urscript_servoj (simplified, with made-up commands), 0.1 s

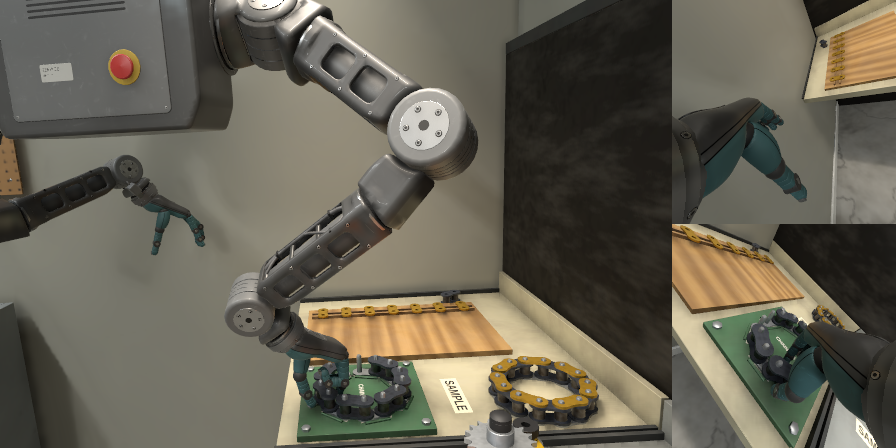R joints -42 51 -61 112 -45 -88 150, -14 -304 32, 2 -5 -100, 54 -84 5, 21, tips 15 21 124, 15 70 125, 7 44 70, -10 40 64. L joints -17 21 -17 130 27 -71 -17, 352 121 209, -1 -1 -100, -71 71 0, 96, tips 15 12 123, 21 -106 124, 4 -106 125, -13 -107 122. Torso joints 608. Base. Camera -713 -439 456, 97 14 -18, 14 -99 -5
right: servoj([-0.7297, 0.8815, -1.0652, 1.9500, -0.7900, -1.5289, 2.6192])
right: rq_move(198)
right: set_thumb([0.015, 0.021, 0.124])
right: set_index([0.015, 0.070, 0.125])
right: set_middle([0.007, 0.044, 0.070])
right: set_ring([-0.010, 0.040, 0.064])
left: servoj([-0.2939, 0.3742, -0.2915, 2.2749, 0.4676, -1.2467, -0.3051])
left: rq_move(0)
left: set_thumb([0.015, 0.012, 0.123])
left: set_index([0.021, -0.106, 0.124])
left: set_middle([0.004, -0.106, 0.125])
left: set_ring([-0.013, -0.107, 0.122])
set_torso([0.608])
set_base([0.000, 0.000, 0.0000])

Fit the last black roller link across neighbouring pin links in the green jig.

right: servoj([-0.7311, 0.8834, -1.0650, 1.9536, -0.7900, -1.5307, 2.6188])
right: rq_move(203)
right: set_thumb([0.015, 0.022, 0.125])
right: set_index([0.015, 0.071, 0.125])
right: set_middle([0.007, 0.043, 0.074])
right: set_ring([-0.010, 0.040, 0.066])
set_base([0.000, 0.000, 0.0004])
